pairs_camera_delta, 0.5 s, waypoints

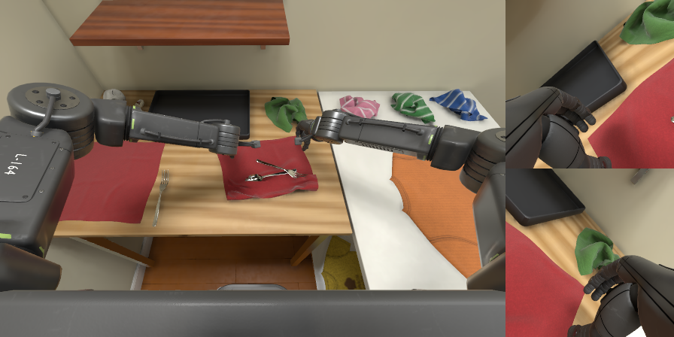R 164 -90 724, -1 51 86, -17 -85 50, 40, tips 12 13 105, 18 65 105, 3 65 105, -11 66 102, -23 68 92. L -70 -63 707, 0 51 86, 17 85 -50, 40, tips 12 -13 104, 18 -66 105, 3 -65 105, -10 -66 102, -23 -68 92. Base. Head 0 57. Camera 1503, 0 -54 -84

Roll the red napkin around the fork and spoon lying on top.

R: position x=-14 y=-22 z=+57 rotation rx=+0.0 ry=-0.5 rz=+0.3 grip=+2 thumb thumb_x=+0 thumb_y=+0 thumb_z=+0 index index_x=+0 index_y=+2 index_z=+0 middle middle_x=+0 middle_y=+1 middle_z=+0 ring ring_x=+0 ring_y=+1 ring_z=+0 little little_x=+0 little_y=+1 little_z=+0 | L: position x=+5 y=-13 z=+51 grip=+2 thumb thumb_x=+0 thumb_y=+1 thumb_z=+0 index index_x=+0 index_y=-1 index_z=+0 middle middle_x=+0 middle_y=-2 middle_z=+0 ring ring_x=+0 ring_y=-2 ring_z=+0 little little_x=+0 little_y=-2 little_z=+0 | base forward=+0 left=+0 turn_left=+0.0
